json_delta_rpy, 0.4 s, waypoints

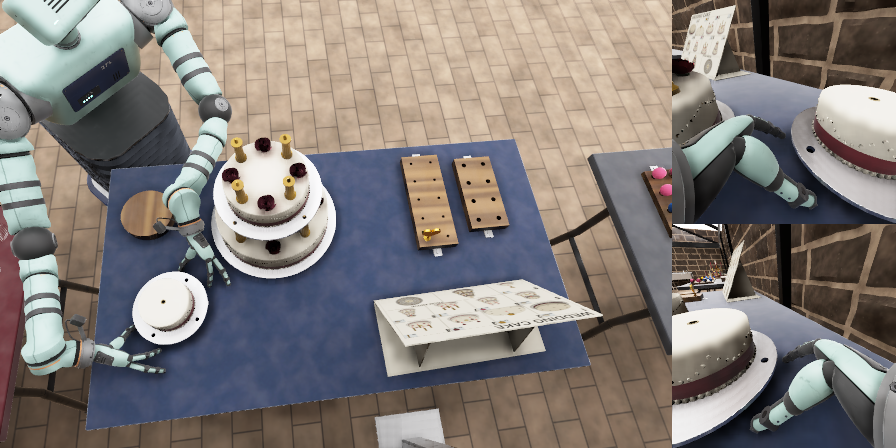R 684 -399 15, 0 72 -69, 100 -2 -3, 81, tips 13 -6 104, 18 84 105, 4 129 86. L 661 -203 16, 15 -71 -69, -97 -24 3, 81, tips 13 5 104, 18 -84 105, 3 -128 86. Base. Camera 1106 -253 1117, -21 34 -92, 78 62 5

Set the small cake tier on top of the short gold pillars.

{"right": {"position": {"x": -0.8, "y": 15.2, "z": -3.8}, "rotation": {"roll": -0.1, "pitch": 0.0, "yaw": 0.0}, "index": {"index_x": -0.1, "index_y": -0.1, "index_z": 0.0}, "middle": {"middle_x": 0.0, "middle_y": 0.1, "middle_z": -0.2}}, "left": {"position": {"x": 3.0, "y": -14.7, "z": -3.8}, "rotation": {"roll": 0.5, "pitch": -0.2, "yaw": -0.6}, "thumb": {"thumb_x": 0.0, "thumb_y": -0.2, "thumb_z": 0.4}, "index": {"index_x": -0.2, "index_y": 0.6, "index_z": 0.1}, "middle": {"middle_x": 0.0, "middle_y": -0.1, "middle_z": -0.1}}, "base": {"forward": -0.4, "left": -0.7, "turn_left": 0.0}}
